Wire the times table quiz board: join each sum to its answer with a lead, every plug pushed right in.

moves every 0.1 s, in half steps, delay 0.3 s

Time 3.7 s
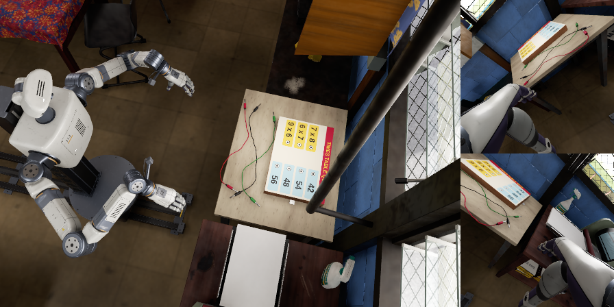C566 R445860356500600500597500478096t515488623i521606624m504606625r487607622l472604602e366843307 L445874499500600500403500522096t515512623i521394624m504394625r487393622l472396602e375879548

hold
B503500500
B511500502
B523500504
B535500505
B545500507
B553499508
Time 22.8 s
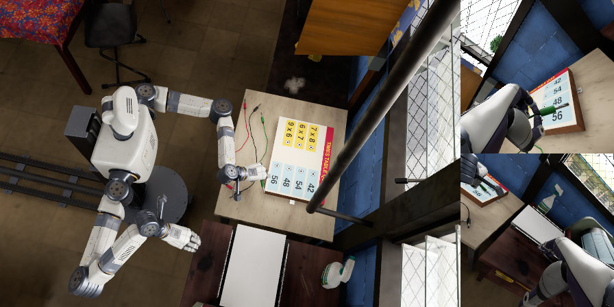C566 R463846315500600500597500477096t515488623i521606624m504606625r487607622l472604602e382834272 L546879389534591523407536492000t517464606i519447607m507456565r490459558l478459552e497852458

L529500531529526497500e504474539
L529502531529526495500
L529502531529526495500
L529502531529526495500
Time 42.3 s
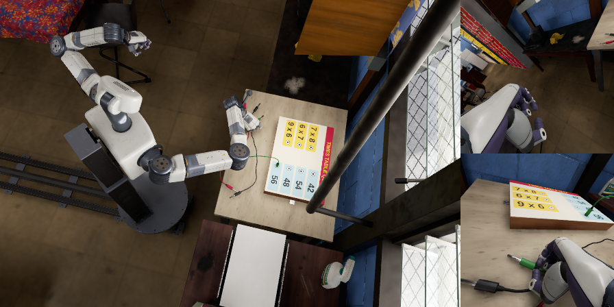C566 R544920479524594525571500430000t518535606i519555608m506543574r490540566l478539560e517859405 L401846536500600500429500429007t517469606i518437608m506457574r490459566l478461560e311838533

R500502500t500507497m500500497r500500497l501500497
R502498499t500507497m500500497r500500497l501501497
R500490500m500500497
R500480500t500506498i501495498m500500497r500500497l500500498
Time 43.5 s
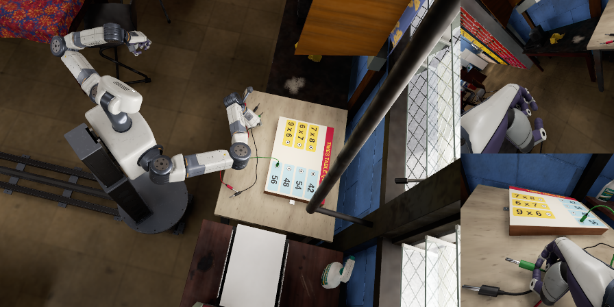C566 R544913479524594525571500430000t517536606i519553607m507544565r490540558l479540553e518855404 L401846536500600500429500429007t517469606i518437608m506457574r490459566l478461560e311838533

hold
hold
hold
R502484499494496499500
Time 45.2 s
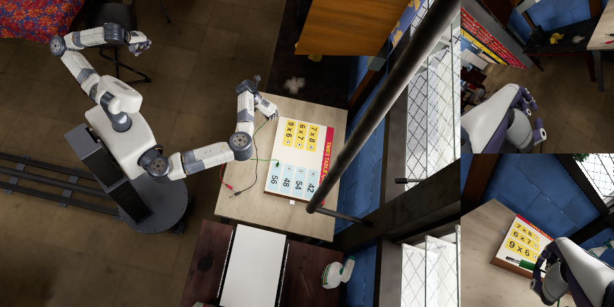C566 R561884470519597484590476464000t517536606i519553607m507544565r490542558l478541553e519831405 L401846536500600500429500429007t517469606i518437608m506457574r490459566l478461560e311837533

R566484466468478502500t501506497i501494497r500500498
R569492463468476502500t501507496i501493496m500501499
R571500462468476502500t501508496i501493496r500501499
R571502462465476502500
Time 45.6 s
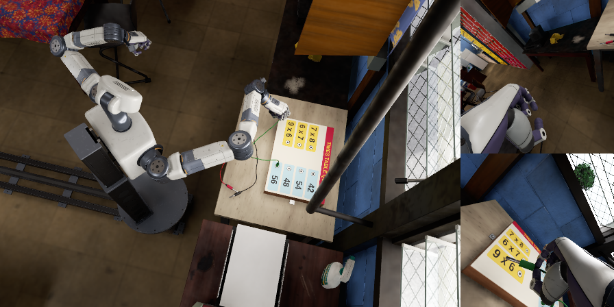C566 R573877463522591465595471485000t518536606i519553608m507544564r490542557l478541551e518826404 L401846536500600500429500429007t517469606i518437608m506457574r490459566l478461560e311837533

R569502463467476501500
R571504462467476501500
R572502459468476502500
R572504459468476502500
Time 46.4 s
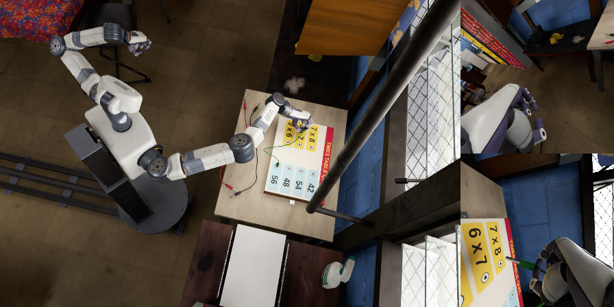C566 R602877447535569437593478528000t518537606i519553608m507545563r490543556l478542551e519827401 L401846536500600500429500429007t517469606i518437608m506457574r490459566l478461560e311837533

R537534480468476502500
R526542485469478501500
R516544492474482501500
R512540492479486502500t500506498i500495498
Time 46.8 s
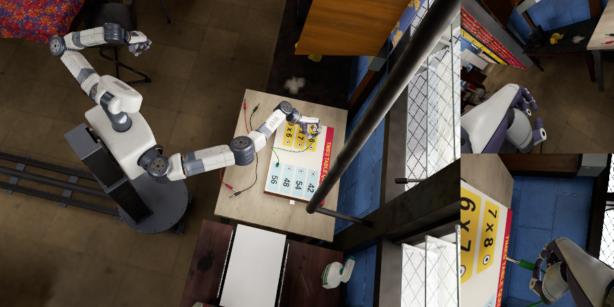C566 R614879440545554429587489547000t518537606i519553608m507545563r490543556l478542551e520832400 L401846536500600500429500429007t517469606i518437608m506457574r490459566l478461560e311837533

R505532497487490502500t500503499i500497499
R502524496493492500500m500499501r500499501l501500501
R500512500497496499500t501504498i501496498l501499501
R500504500m500499502
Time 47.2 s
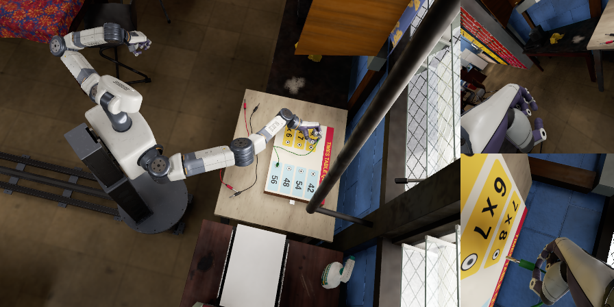C566 R617887438553542427581499558000t517536606i519553608m507545563r490543556l478542551e520836401 L401846536500600500429500429007t517469606i518437608m506457574r490459566l478461560e311837533

hold
hold
hold
R500504500
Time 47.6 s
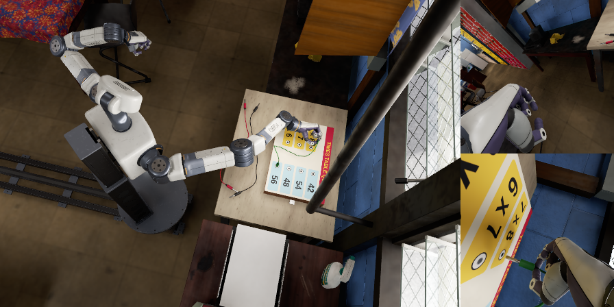C566 R617890438555540427580500560000t518536607i519553608m507544565r490542557l479541552e520838401 L401846536500600500429500429007t517469606i518437608m506457574r490459566l478461560e311837533

R501508502
R501510502
R500510500
R500510500
R500510500
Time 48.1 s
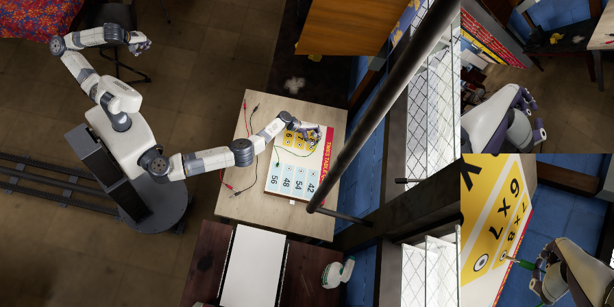C566 R617890438555541427580500560000t518536607i519553608m507544565r490542557l479541552e520839401 L401846536500600500429500429007t517469606i518437608m506457574r490459566l478461560e311837533

R496508501
R491508504501500502500
R489510505505500504500
R491512504506500506500
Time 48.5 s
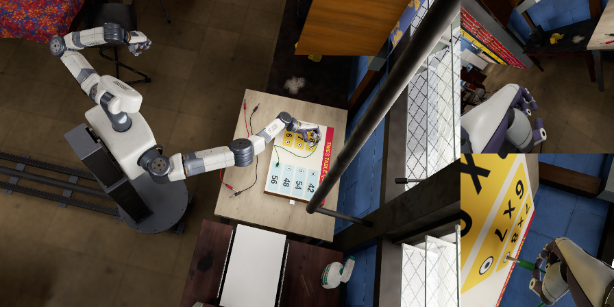C566 R617892438555541427580500560000t518536607i519553608m507544565r490542557l479541552e520840402 L401846536500600500429500429007t517469606i518437608m506457574r490459566l478461560e311837533

R494516502506500506500
R497520499
R500524500t501505497i501495497
R500520500t501506497m500501499
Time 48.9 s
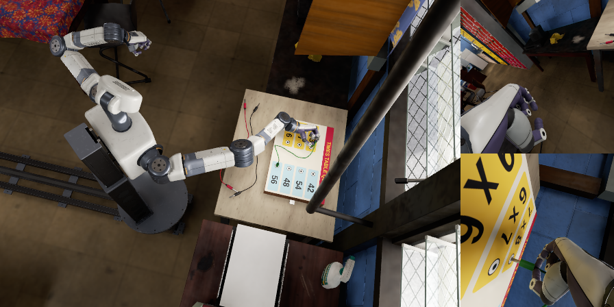C566 R615894439554544428580500560000t518536607i519553608m507544565r490542557l479541552e520840401 L401846536500600500429500429007t517469606i518437608m506457574r490459566l478461560e311837533

R498516501t501507497i501494497m500501498r500501499l500501500
Rt501508497i501493497l500501499
Rt501508496i501492496
Rt501509496
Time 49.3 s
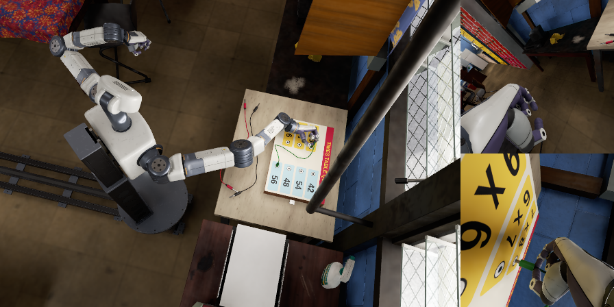C566 R615896439554545429580500560000t518536606i519553608m507545565r490542557l479541552e520841401 L401846536500600500429500429007t517469606i518437608m506457574r490459566l478461560e311837533

hold
R501518497
R501524497t501508496
R500532500
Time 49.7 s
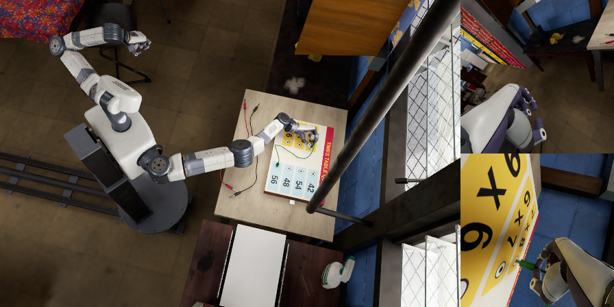C566 R615897439554545429580500560000t517537606i519553608m507545563r490543556l478542551e520841401 L401846536500600500429500429007t517469606i518437608m506457574r490459566l478461560e311837533

R500538500
R500532500
hold
hold
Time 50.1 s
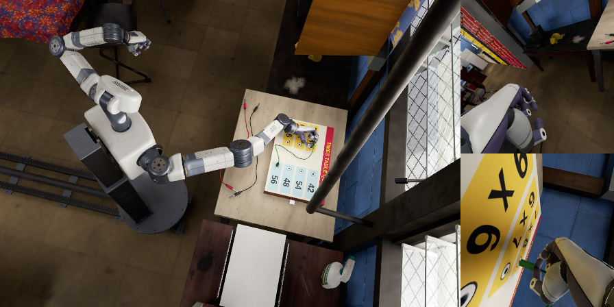C566 R615899439554545429580500560000t517537606i519553608m507545563r490543556l478542551e520842402 L401846536500600500429500429007t517469606i518437608m506457574r490459566l478461560e311837533

R502524499
R502516499
R500506500
R500502500
hold
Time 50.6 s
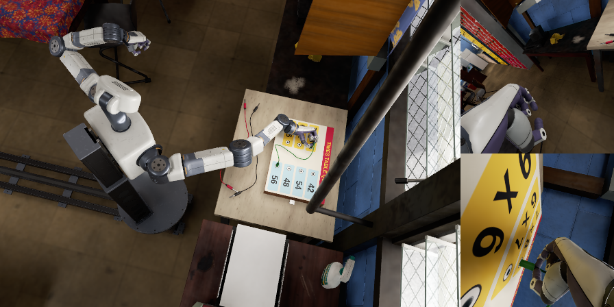C566 R615899439554545429580499560000t517537606i519553608m507545563r490543556l478542551e520843402 L400846536500600500429500429007t517469606i518437608m506457574r490459566l478461560e311837533

hold
R502502499
hold
hold
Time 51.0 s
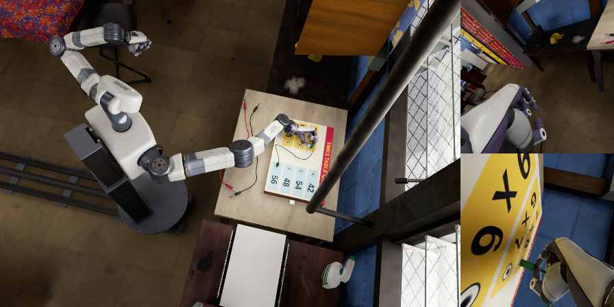C566 R615899439554546429580500560000t517537606i519553608m507545563r490543556l478542551e520842402 L401846536500600500429500429007t517469606i518437608m506457574r490459566l478461560e311837533

Rt501505497i501496497m500500502r500499501l500499501
Rt501499499i500504499m500497505r500498506l501499503
Rt500495501i499509500m499499509r500498508l501497506
R500500500t500494502i499509500r500499504l501498507
Rm500500503r500500502
Rt500498499m500500502r500500502
Rt500500499m500500502l500500501
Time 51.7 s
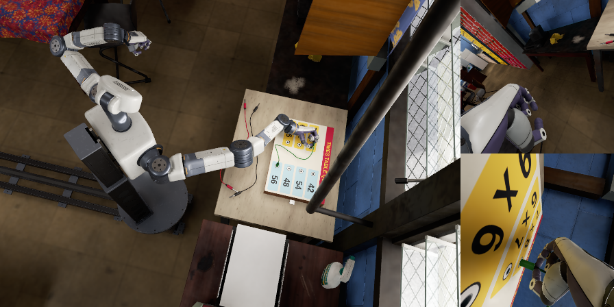C566 R615899439554545429580500560000t518535606i519557607m507543568r490541562l479540554e520842402 L401846536500600500429500429007t517469606i518437608m506457574r490459566l478461560e311837533

Rr500500502l500500501
Rr500499501
R500498500m500500501
R500496500
R499494503
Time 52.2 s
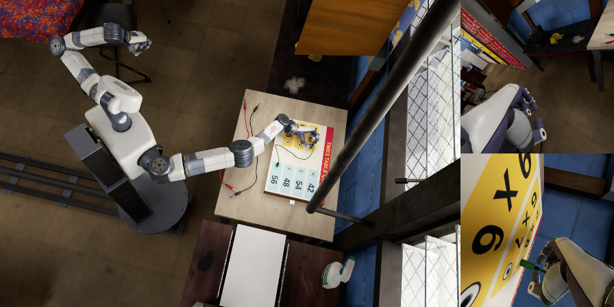C566 R615899439554545429580500560007t517531607i518563608m506543573r490541565l479539559e520842402 L401846536500600500429500429007t517469606i518437608m506457574r490459566l478461560e311837533

R496492505503502501500
R492488510504504499500
R488480515509506499500
R486472522513508501500
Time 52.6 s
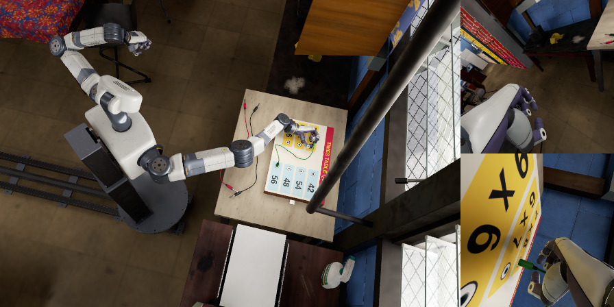C566 R615898439554545429580500560007t518531607i518563608m506543574r490540566l479539560e520842402 L401846536500600500429500429007t517469606i518437608m506457574r490459566l478461560e311837533

R483462526518510502500
R480456528523514502500
R480450528527518501500
R480448528530520502500
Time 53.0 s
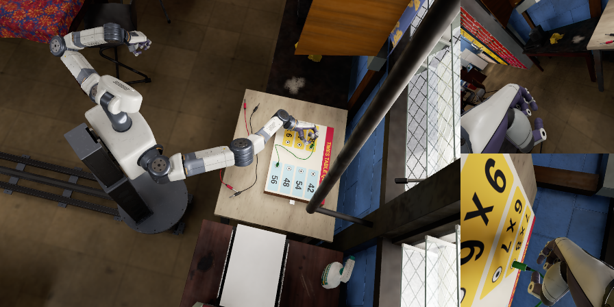C566 R613894442550551430583496556007t518531607i518563608m506543574r490540566l479539560e520840402 L401846536500600500429500429007t517469606i518437608m506457574r490459566l478461560e311837533

R477454527532522501500
R471464529533522502500
R463480534533520502500
R453494538533520502500
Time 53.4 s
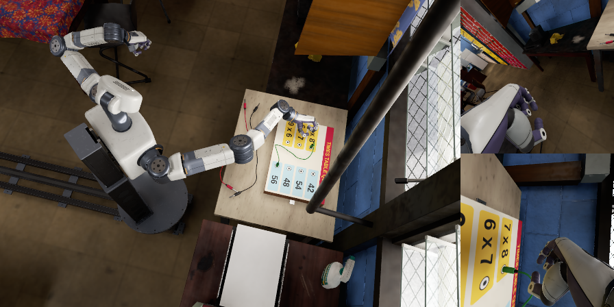C566 R608885448541564435589487544007t518531607i518563608m506543574r490540566l479539560e519834403 L401846536500600500429500429007t517469606i518437608m506457574r490459566l478461560e311837533

R444508542532522501500
R440518543533522502500
R435524543533522502500
R435524543533522502500
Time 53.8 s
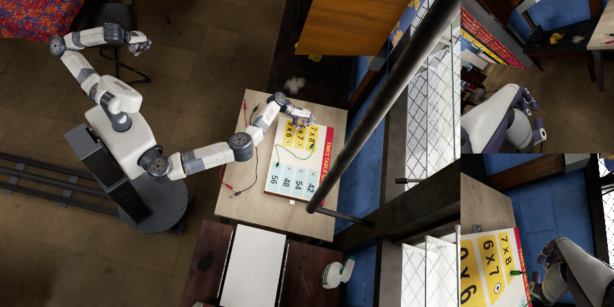C566 R600882456532578447594480527007t518531607i518563608m506543574r490540566l479539560e519831404 L401846536500600500429500429007t517469606i518437608m506457574r490459566l478461560e311837533

R436522545533522502500
R436522545533522502500
R435524543533522502500
R437526542533522502500
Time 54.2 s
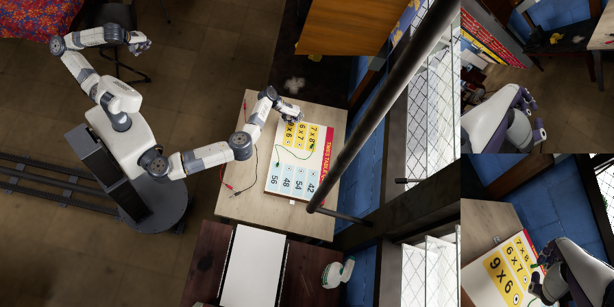C566 R587887465524589462597477507007t518531607i518563608m506543574r490540566l479539560e519832406 L401846536500600500429500429007t517469606i518437608m506457574r490459566l478461560e311837533

R437524542533520502500
R435524543533520502500
R435526543533522502500
R435526543533522502500
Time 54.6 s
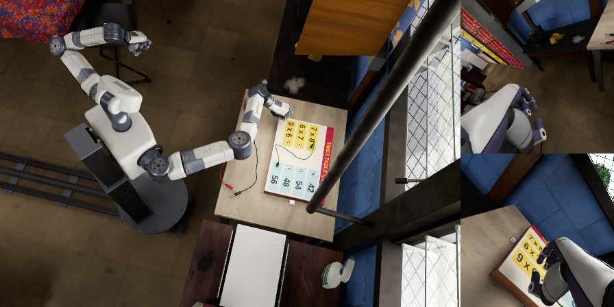C566 R574892474519596480597479487007t518531607i518563608m506543574r490540566l479539560e518834408 L401846536500600500429500429007t517469606i518437608m506457574r490459566l478461560e311837533

R435526543533522502500
R438526541532520501500
R442530539530520502500
R446538534527518501500
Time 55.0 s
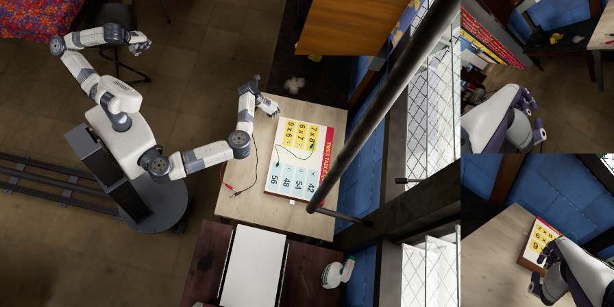C566 R560897484516599500594485469007t518531607i518563608m506543574r490540566l479539560e517838410 L401846536500600500429500429007t517469606i518437608m506457574r490459566l478461560e311837533

R453544531523514502500
R460548527520512501500
R468548521516510502500
R474546515513508501500
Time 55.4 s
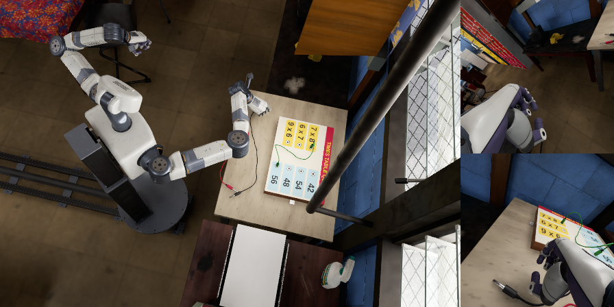C566 R549903492517597518589493455007t518531607i518563608m506543574r490540566l479539560e516843413 L401846536500600500429500429007t517469606i518437608m506457574r490459566l478461560e311837533

R479538512510506501500
R482528509507504500500
R492514506504502499500
hold
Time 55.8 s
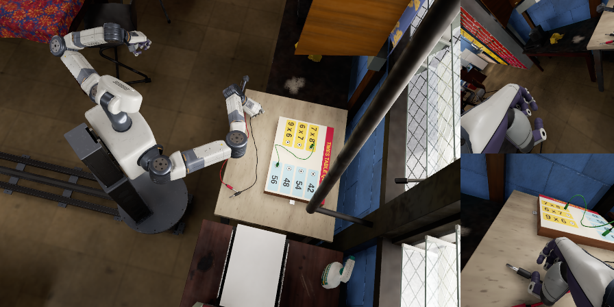C566 R543912496518595526586499448007t518531607i518563608m506543574r490540566l479539560e514849416 L401846536500600500429500429007t517469606i518437608m506457574r490459566l478461560e311837533

hold
hold
hold
R502504499
R505510497
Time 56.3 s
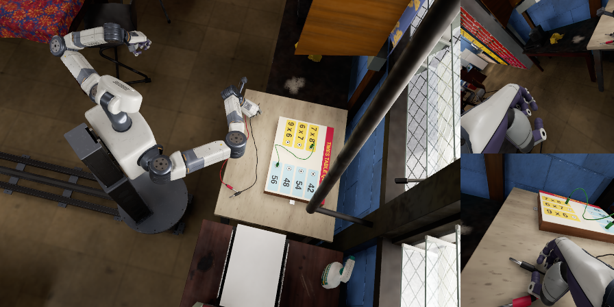C566 R541915498518594529585500447007t518531607i518563608m506543574r490540566l479539560e514852417 L401846536500600500429500429007t517469606i518437608m506457574r490459566l478461560e311837533

R506516494
R506520494501502502500
R502520496
R502518499
R500514500
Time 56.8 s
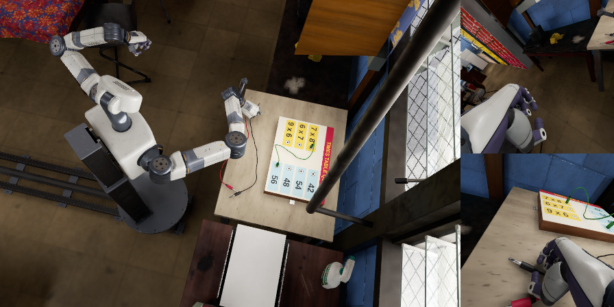C566 R542917497518594529585500447007t518531607i518563608m506543574r490540566l479539560e514852416 L401846536500600500429500429007t517469606i518437608m506457574r490459566l478461560e311837533

R500512500e497514499
hold
hold
hold
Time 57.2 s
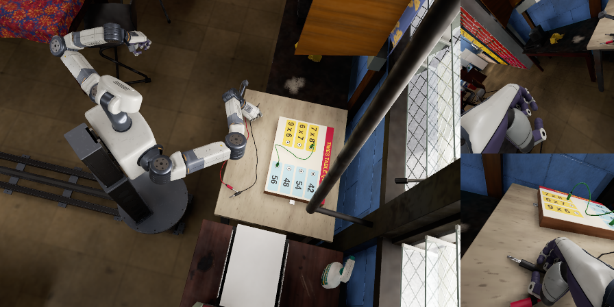C566 R542920496518594529584501446007t518531607i518563608m506543574r490540566l479539560e513854416 L401846536500600500429500429007t517469606i518437608m506457574r490459566l478461560e311837533

Rt500504500i500496500
hold
Ri500496500
Rt499502500i500496500
Ri500496501
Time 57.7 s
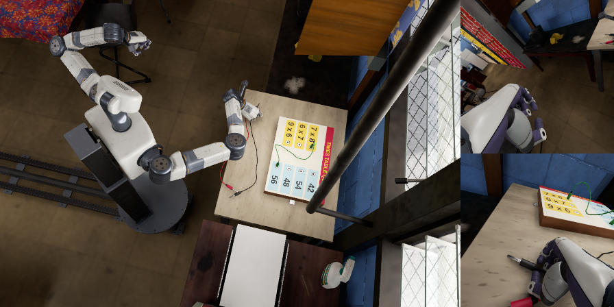C566 R542921497518594529585501447006t518532606i518562607m506543574r490540566l479539560e513856416 L401846536500600500429500429007t517469606i518437608m506457574r490459566l478461560e311837533

Rt499502501i500496501
Rt500497501i501496501
Ri501495500
Rt500500499i500499499
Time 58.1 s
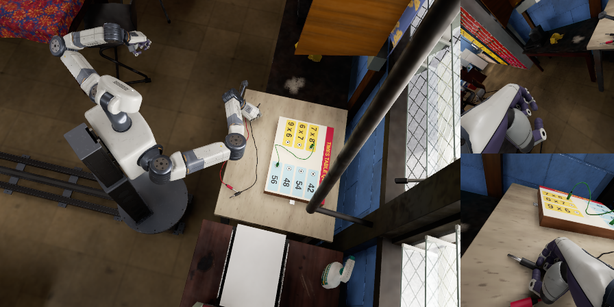C566 R542921496518594529584501446000t518536606i518557607m506543574r490540566l479539560e513856416 L401846536500600500429500429007t517469606i518437608m506457574r490459566l478461560e311837533

Rt500505498i500498498m500500498r500501499l500500498
Rt500508497i500496497m500500497r500500497
Rt500508497i501494497m500500497l501500497
Rm500500497r500500497
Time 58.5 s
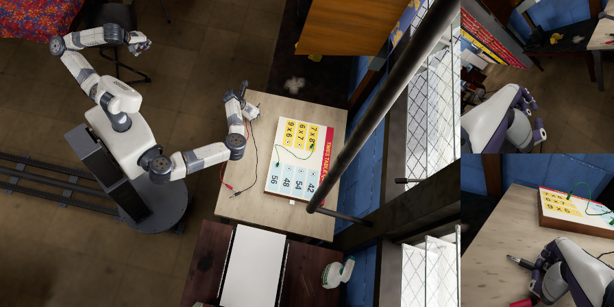C566 R542921496518594529584501446000t518534606i519553608m506543574r490540566l479539560e513856416 L401846536500600500429500429007t517469606i518437608m506457574r490459566l478461560e311837533

R500500500i501494497m500500497r500500497l501501497
R500496500m500500497r500500497
R500486500m500500497r500500497l500500498
R500474500t501504498i501495498m500500497r500500497l500500498
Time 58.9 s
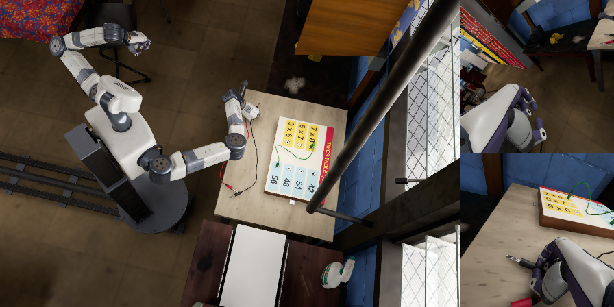C566 R542921496518594529584501446000t518537605i519554607m506543571r490540563l479539557e513856416 L401846536500600500429500429007t517469606i518437608m506457574r490459566l478461560e311837533

R500466500t500502499i500497499m500500497l500500498
R500464500r499501499l500501498
R501468502t500503499m500501498l500501499
R501474502m500501499r500502500l500501500
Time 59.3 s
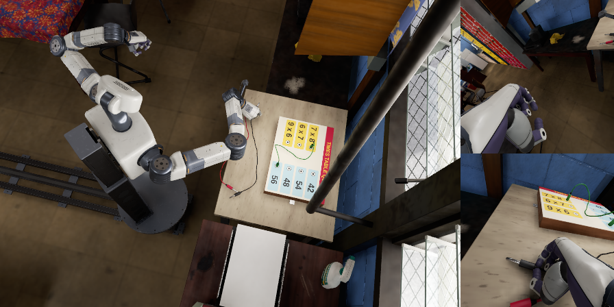C566 R542918496518594529584501446000t518537606i519554607m506544567r490540559l479540554e514854416 L401846536500600500429500429007t517469606i518437608m506457574r490459566l478461560e311837533

R500486500
hold
hold
hold
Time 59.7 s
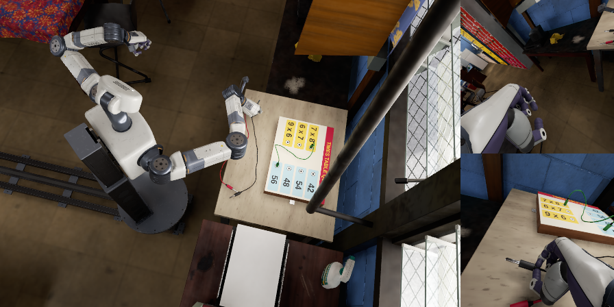C566 R542912497518594529584501446000t518536606i519554608m506544564r490541558l479541552e514851415 L401846536500600500429500429007t517469606i518437608m506457574r490459566l478461560e311837533

R502484499494496499500
R503466498489492498500
R508444497482488498500
R512436492476486499500
R520430487471484500500
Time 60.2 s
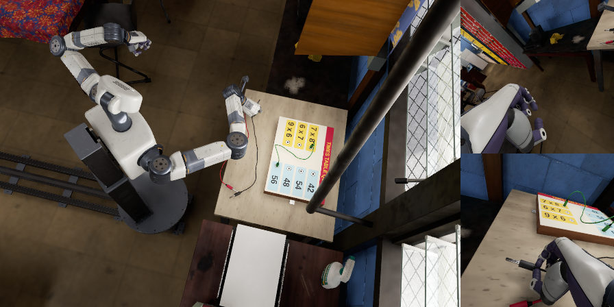C566 R542911496518594528585500447000t518536606i519554608m506544564r490542558l479541553e515850415 L401846536500600500429500429007t517469606i518437608m506457574r490459566l478461560e311837533

R527432479468482499500
R536438471467480498500
R540446466467480498500
R545450463467480498500
